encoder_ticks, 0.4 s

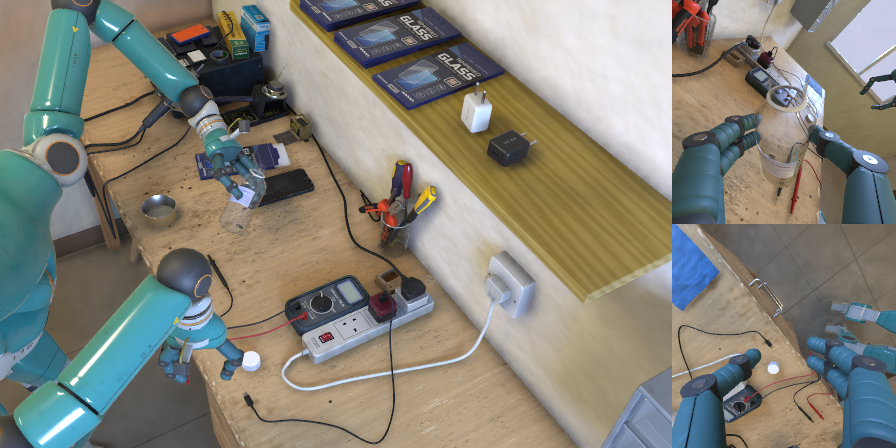R joints 129 54 -68 93 105 -102 -120, 518 -80 196, 1 1 -100, -98 -18 -1, 50, tips 0 -34 146, 12 33 147, -12 33 147. L joints 72 139 -81 128 -141 -37 -5, 429 370 148, 68 -62 -39, -35 -75 56, 49, tips 0 34 145, 12 -31 146, -12 -34 146. Torso joints 328. Camera 846 -645 1178, -15 68 -72, 97 25 3
3512,2664,1277,3103,3238,883,678,50,0,-34,146,12,33,147,-12,33,147,2871,3627,1122,3502,447,1626,1995,49,0,34,145,12,-31,146,-12,-34,146,328

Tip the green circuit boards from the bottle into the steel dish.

3489,2646,1305,3094,3222,868,320,50,0,-34,146,12,33,147,-12,33,147,2811,3600,1056,3448,390,1379,2054,35,0,18,142,12,-19,143,-12,-20,144,329
